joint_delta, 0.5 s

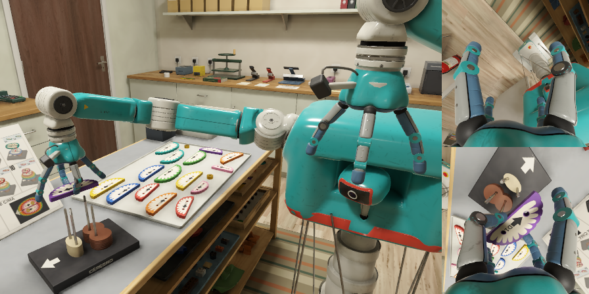R joints 54 89 -32 60 -93 105 -88, 424 -661 180, 0 0 -100, -29 -96 0, 40, tips 0 -26 121, 75 0 122, 0 27 121, -83 0 119. L joints 125 21 -62 58 -68 114 -17, 418 -19 377, 0 0 -100, 0 -100 0, 126, tips 0 73 123, 73 0 123, 0 -73 123, -73 0 123. Torso joints 335. Base. Camera 895 -16 550, -84 -41 -35, -44 90 1

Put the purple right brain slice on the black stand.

R487491500534505486531485t500532480i501500500m500458469r498500499 B500500500
